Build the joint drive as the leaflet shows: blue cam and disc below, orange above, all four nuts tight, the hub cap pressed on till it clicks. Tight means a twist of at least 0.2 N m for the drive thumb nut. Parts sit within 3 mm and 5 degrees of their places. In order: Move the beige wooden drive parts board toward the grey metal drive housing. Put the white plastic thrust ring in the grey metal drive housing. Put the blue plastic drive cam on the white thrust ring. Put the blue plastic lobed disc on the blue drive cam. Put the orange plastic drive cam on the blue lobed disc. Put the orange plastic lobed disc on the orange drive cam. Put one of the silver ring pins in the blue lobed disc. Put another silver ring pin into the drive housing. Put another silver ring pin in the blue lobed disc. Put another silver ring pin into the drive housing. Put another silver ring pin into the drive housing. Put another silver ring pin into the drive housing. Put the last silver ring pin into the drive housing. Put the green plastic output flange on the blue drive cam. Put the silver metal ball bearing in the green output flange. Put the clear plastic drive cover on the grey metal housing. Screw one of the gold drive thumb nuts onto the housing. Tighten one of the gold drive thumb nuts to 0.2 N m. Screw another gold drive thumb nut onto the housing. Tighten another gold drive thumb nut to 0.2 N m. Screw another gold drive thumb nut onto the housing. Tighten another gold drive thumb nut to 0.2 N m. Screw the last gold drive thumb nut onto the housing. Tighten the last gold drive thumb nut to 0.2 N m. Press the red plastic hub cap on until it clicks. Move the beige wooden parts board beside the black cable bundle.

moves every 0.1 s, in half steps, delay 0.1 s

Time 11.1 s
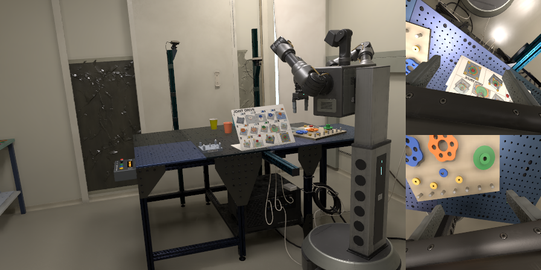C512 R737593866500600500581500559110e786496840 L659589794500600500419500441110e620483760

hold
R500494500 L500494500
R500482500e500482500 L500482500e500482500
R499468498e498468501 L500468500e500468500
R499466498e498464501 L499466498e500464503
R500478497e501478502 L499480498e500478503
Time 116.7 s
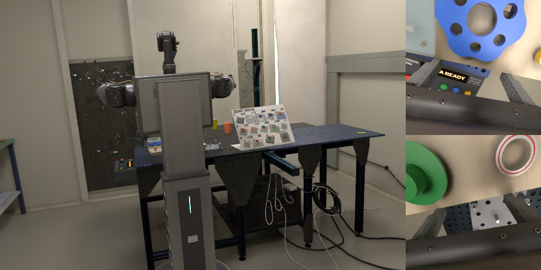C512 R486626784502600500466501594101e535532764 L398627753498600499534500406102e355530722

B505500494
L540484511 B503500496
hold
hold
hold
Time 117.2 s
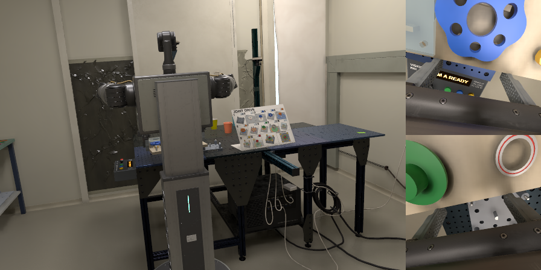C512 R488626786502600500468501595101e537531765 L400627756498600499532500405102e356530727

hold
hold
hold
B506500503
B519500510
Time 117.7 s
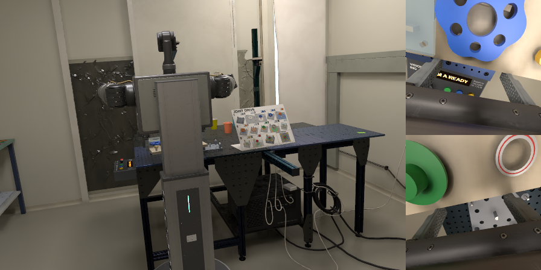C512 R487626786502600500468500595101e537531765 L400627756498600499532500405102e356530727

B533501518
B544501523
R450492496 B549501525
R456488490 B548501525
B540501522
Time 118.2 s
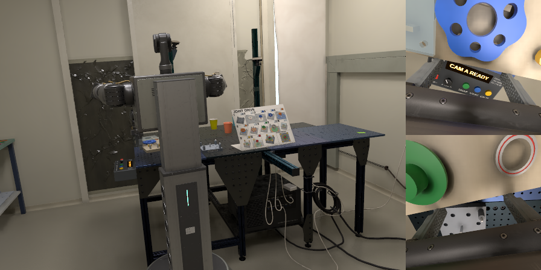C512 R469627808502600500460501592101e523531788 L384627771498600499540500408102e345530736

B526500514
R466480473
hold
hold
hold
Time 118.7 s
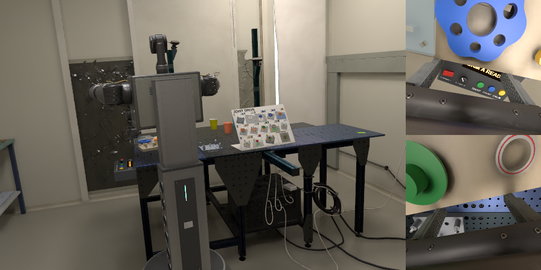C512 R461627818503600500457501590101e514531802 L377627778498600498543499410102e337529742

hold
hold
hold
hold
hold
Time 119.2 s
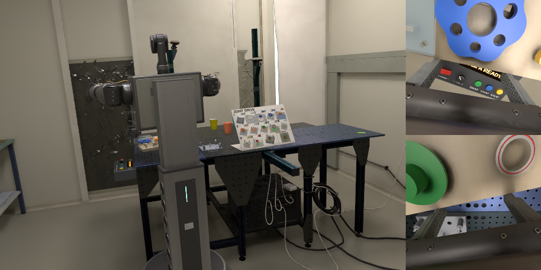C512 R461627817502600500457501590101e513532802 L377627777498600499543500410102e337530742

hold
hold
hold
hold
hold
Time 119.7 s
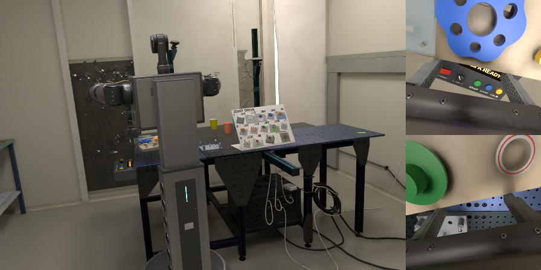C512 R461626816502600501457500590101e513532802 L377627776498600499543500410102e337530742

hold
hold
hold
hold
hold
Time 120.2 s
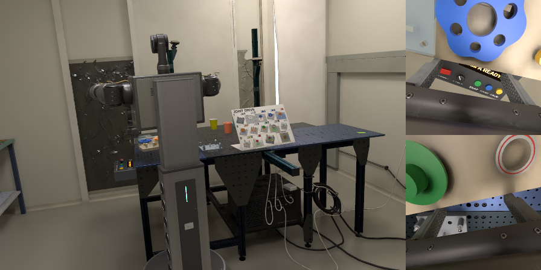C512 R461626816502600501457500590101e513532802 L377627776498600499543500410102e337530742

hold
hold
R463488482 L540488515
R466492483 L543492519
R470500482498500511500 L545500519507500490500
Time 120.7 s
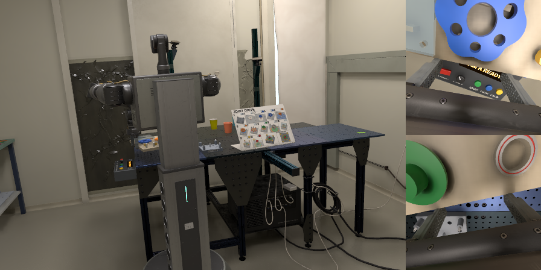C512 R461627816502600501457500590101e513532802 L378627776498600499543500410102e337530742

R473508482499500513500 L548506520
R476516483498500514500 L553514519
R477520482 L554518518509500489500
R479524481498500511500 L555520519
R479524481498502511500 L555522519507500490500
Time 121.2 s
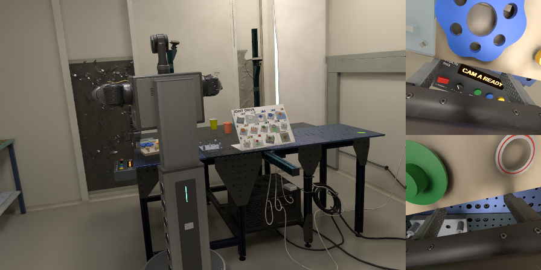C512 R465634816501600502458499591101e516536801 L381634777498600500542501409102e340534744

R476522483 L553520519507500490500
R474520484 L552518517
R471516484 L549514517
R468510483 L546510516
R464506484 L542502517
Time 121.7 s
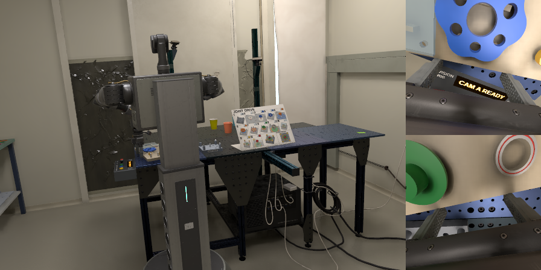C512 R468643816501600502459499591101e518542801 L384643778497600501541502409102e344541746

R461502483 L540498515
R461498483 L540496515
R461494483 L540494515
R460492485 L539492517
R460492485 L539490517
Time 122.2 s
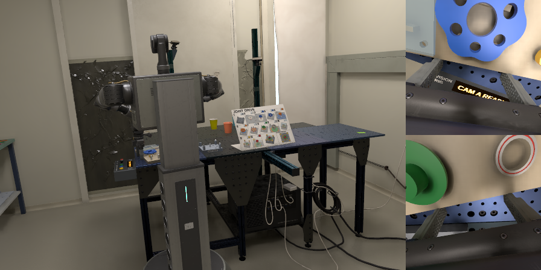C512 R469646816501600502460499591101e518545800 L384646778497600501541502409102e345544746

R460492485 L540488515
R462490485 L538490515
R469488488497500510500 L533490511506498491500
R477488492499500506500 L525492507503498493500
R485488496500500503500 L515494504502498496500
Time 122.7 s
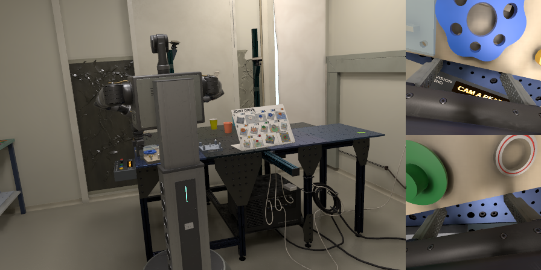C512 R469647816502600502460499592101e517545800 L384647778497600501540502409102e345544746

R492486499498500501500 L507496500500498497500
R500486503 L500496497499498498500
R508490504498500501500 L493494493
R511492505497500502500 L490494493499498496500
R510494503496500505500 L489494495501498494500
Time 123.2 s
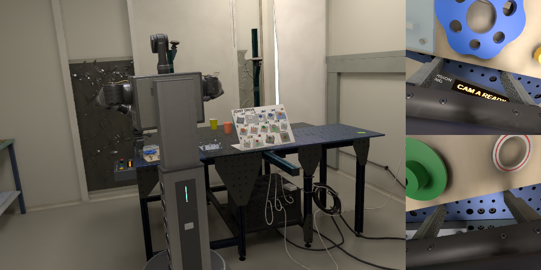C512 R470645816502600502459499591101e517544800 L383646777497600500541501409102e345544746

hold
L498498501500500497500
L502498499
hold
hold
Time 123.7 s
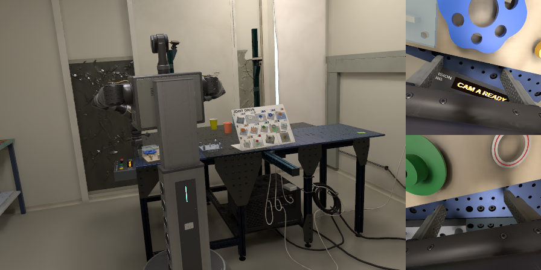C512 R470644817500600500459500591101e520544800 L382646777500600500541500409102e342544744

R500484500500500500461 L500480500
R500464500e501470504 L500458500
R500434500 L499426498500498500500
R491414501 L495408493500490500500
R459420507499498498500 L490412485500464500500
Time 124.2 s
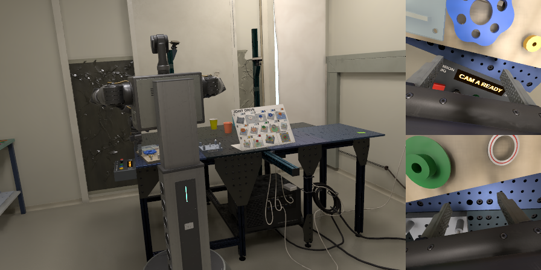C512 R470635817500600501459499591073e521538801 L382635777500600500543500410102e340538744

R423446516 L483440473498440501500
R399472523499498498500 L474466470498426501500e467474482
R388490525500498500500 L471482469500422500500e469470480
R392502525500496500500 L474490467499422498500e469484478
R400506522 L479490466499424498500
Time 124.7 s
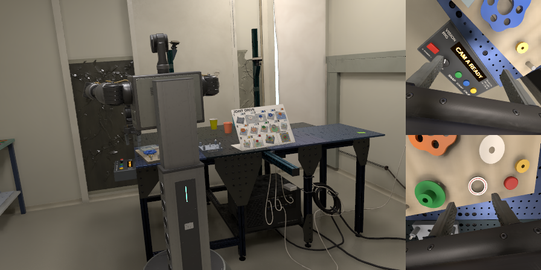C512 R448625822501600500458501591062e502531802 L376623770500600501585501448102e332528739

R417514517 L479488466500424500500e471496476
R436520513503498500500 L477488467500422500500e475480479
R463524509 L476490466500422500500e474482477
R485520506 L477490467500424500500
R497514502 L477490467498424501500
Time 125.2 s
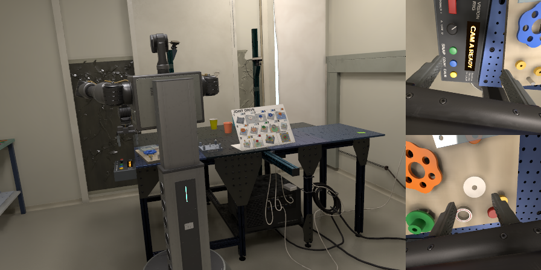C512 R431629826501600500456500590062e479535798 L370620761500600501599500515102e324525733

L477490467497422500500e474490474
L477490467500422500500e478474476
L477490467500422500500e477478475
L477488467500422500500
L476490466499422498500
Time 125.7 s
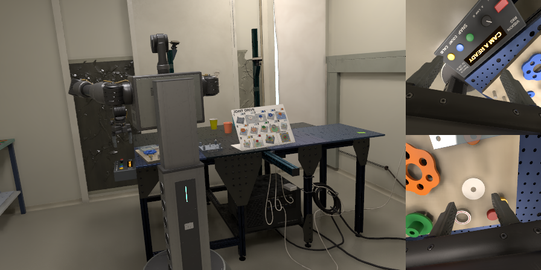C512 R431630826501600500456500590062e478537797 L364617753500600500565500576102e317522726

L475490469500424500500
L475492469500424500500
L477490467500424500500
L478490469500428500500e477494467
L480492472500436500500e483492473
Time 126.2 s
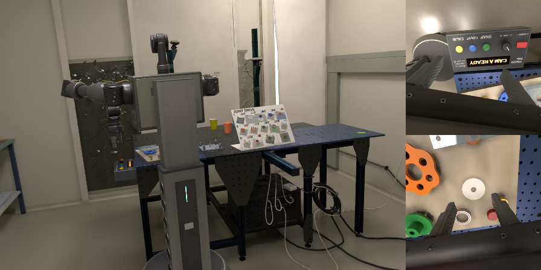C512 R431630826501600501456500590062e478537797 L357615745500600501501499600102e310522717

L485494479497448500500e490482483
L490494485497464500500e495478489
L493496490500476500500e501482494
L497498495500488500500
hold
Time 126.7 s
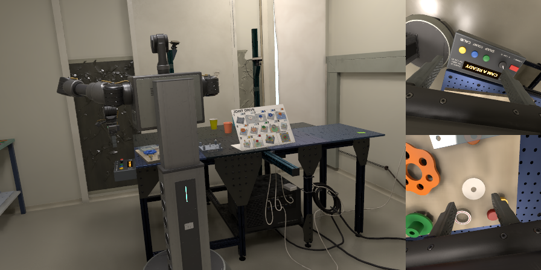C512 R431630826501600500456500590062e478537797 L354613740500600500465500594102e307518713

hold
hold
R497516500498500501500
R494534499
R493548497
R494552499
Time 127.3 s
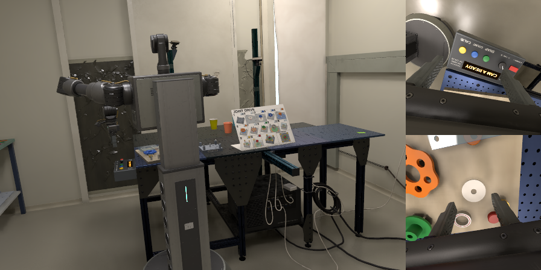C512 R430634826500600500456500590062e477540797 L354613740500600500464500593102e307518712

R497542500
R499528498
R500512500
hold
hold
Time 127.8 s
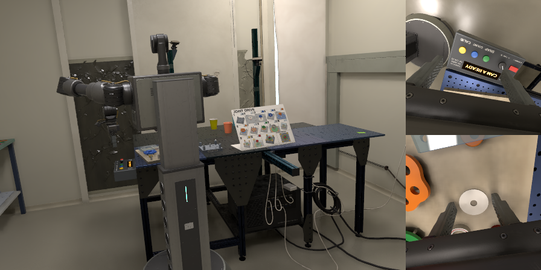C512 R429643826500600500456500590062e474546795 L354613740500600500464500593102e307518712

R500500500500500500476
hold
hold
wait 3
R500498500
R500492500
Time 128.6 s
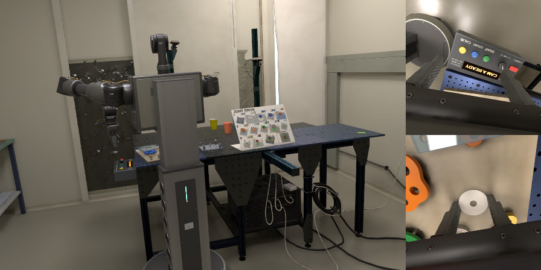C512 R429643826500600500456500590048e474546795 L354613740500600500464500593102e307518712

R500484500
R502472499
R502458499
R502444499
R510436497
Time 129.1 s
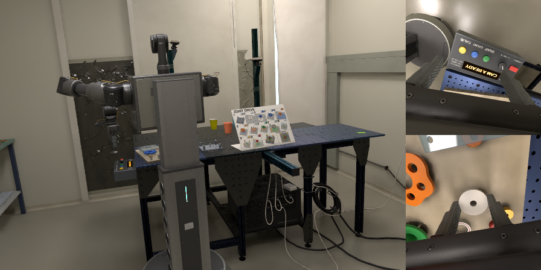C512 R429637826500600500456500590048e476542796 L354613740500600500464500593102e307518712

R539442489e556452524
R570456477e588460528
R597478468e613474525
R613492466500500500500
R621500463
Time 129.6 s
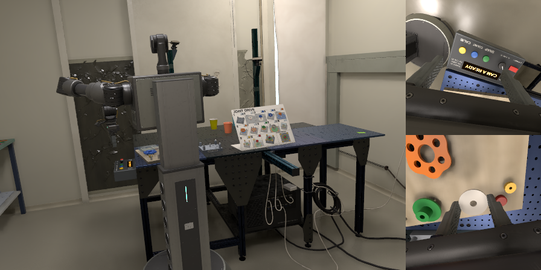C512 R442625822500600501456500590048e494532801 L354613740500600500464500593102e307518712

R620500462
R620500462
R620500462
R622500460
R620502462e615492468
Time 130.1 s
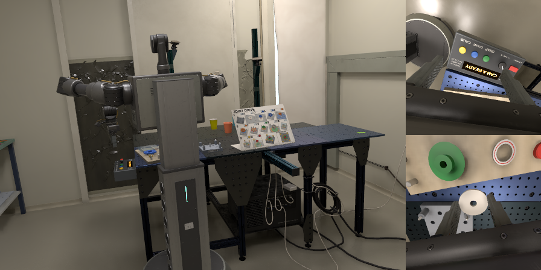C512 R473625812500600501456499590048e527531800 L354613740500600500464500593102e307518712

R612506465
R598514469
R574528477
R550540484
R524538493
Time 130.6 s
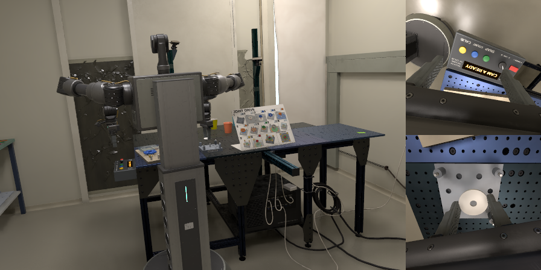C512 R500628803500600501456499590048e553532790 L354613740500600500464500593102e307518712

R506528498
R500514500
hold
hold
hold
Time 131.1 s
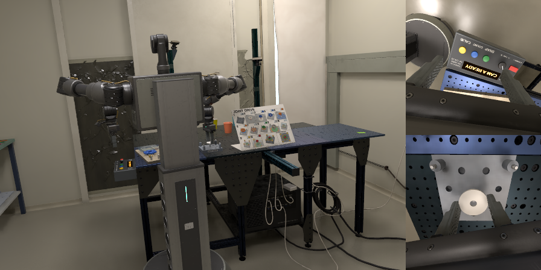C512 R503634802500600500456500590048e555536789 L354613740500600500464500593102e307518712

R497504500
R496508501
R496510501
R498510501
R500510500
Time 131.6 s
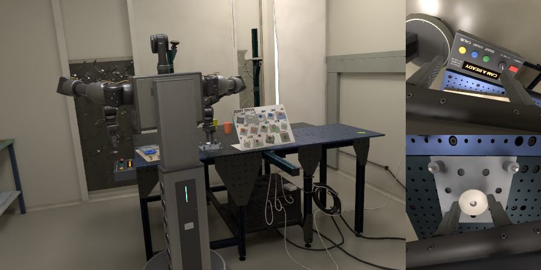C512 R503635802500600500456500590048e554537789 L354613740500600500464500593102e307518712

R502510499
R502510499
R500510500
R500510500
R500510500
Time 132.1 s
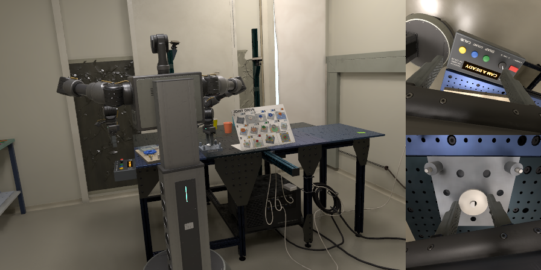C512 R503638802500600500456500590048e553538789 L354613740500600500464500593102e307518712

R500510500
R500510500
R500510500
R500510500
hold
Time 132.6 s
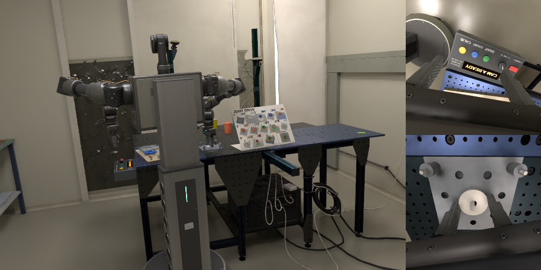C512 R503641802500600500456500590048e553540789 L354613740500600500464500593102e307518712

hold
hold
R500500500500500500515
hold
hold
hold
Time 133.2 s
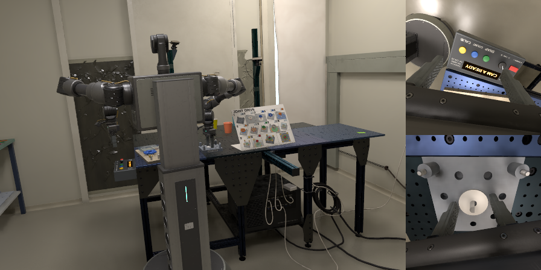C512 R503642802500600500456500590062e553540790 L354613740500600500464500593102e307518712

hold
hold
R499488498
R499470498
R490444497e506464501
R477420492500498500500e495450506
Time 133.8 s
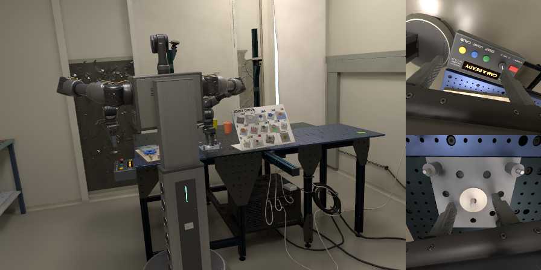C512 R503638802500600500456500590063e553539789 L354613740500600500464500593102e307518712

R449424480500496500500
R412454469500492500500
R389486461499492498500
R378498459497490500500e378500545
R378500456497490500500e371494535
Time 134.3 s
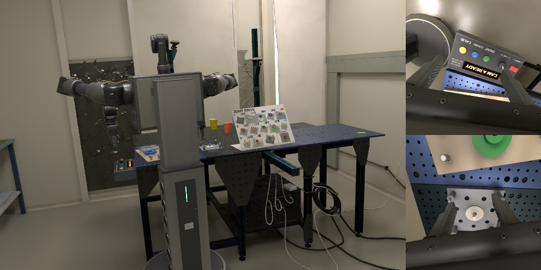C512 R483625795500600501451500587063e541532796 L354613740500600500464500593102e307518712

R378498456500490500500e362480527
R381498457500490500500e364488516
R379498458500490500500e370500507
R381500457500492500500e373504497
R382502458501492502500e376502487
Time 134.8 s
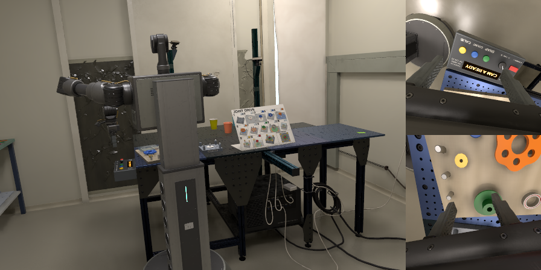C512 R451625785501600500444500583063e506530802 L354614740500600500464500593102e307518712

R393506460501492502500
R412516466500492500500
R439522477498494501500
R465524488
R488520496
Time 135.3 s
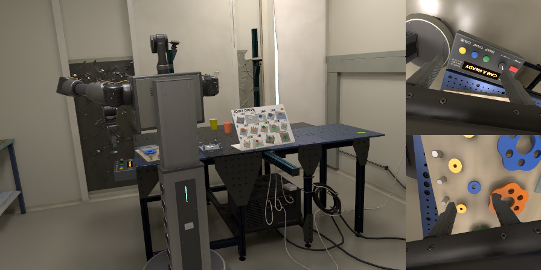C512 R428628777501600500439501579063e479533798 L354613740500600500464500593102e307518713

R497510500
hold
hold
R500502500502500499479
R501506502
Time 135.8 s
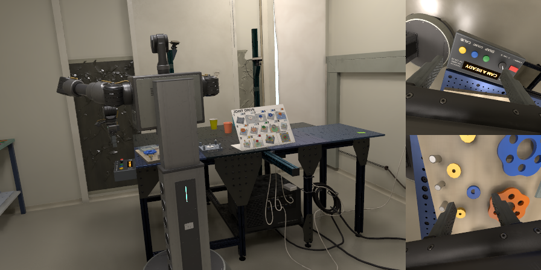C512 R427630776500600500439500579063e477535797 L354613740500600500464500593102e307518712

R503514500
R503520500
R500526500
R500530500
R500536500
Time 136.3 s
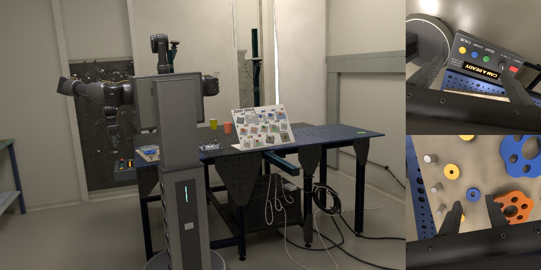C512 R427635777501600500439500579042e476538797 L354613740500600500464500593102e307518712

R500538500
R500530500
R500518500
R500510500
hold
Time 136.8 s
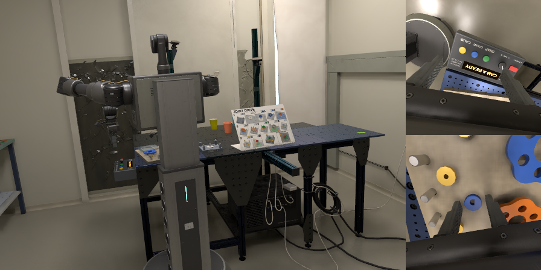C512 R427643777501600500439500579042e476544796 L354613740500600500464500593102e307518712

hold
hold
R500498500501498502476
hold
R502500499500500500500
hold
